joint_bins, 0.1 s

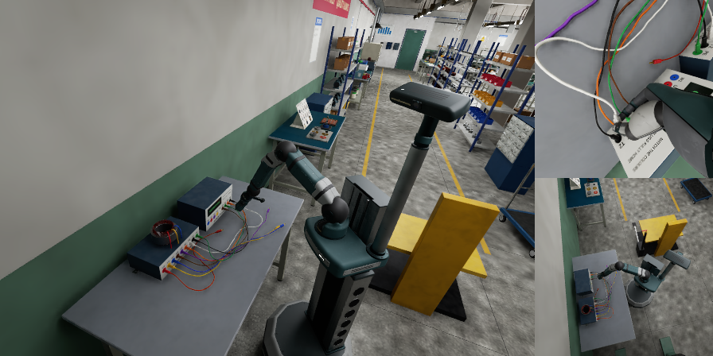R joints 63 55 100 -10 -109, 310 -561 96, -22 -81 -54, 74 23 -64, 0, tips 16 38 124, 16 59 125, 7 45 63. Torso joints 747. Base. Camera 698 741 1108, -33 -79 -51, -94 34 8

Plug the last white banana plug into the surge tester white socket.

122 131 123 135 113 0 128 129 128 128 127 127 128 128 128 128 128 128 128
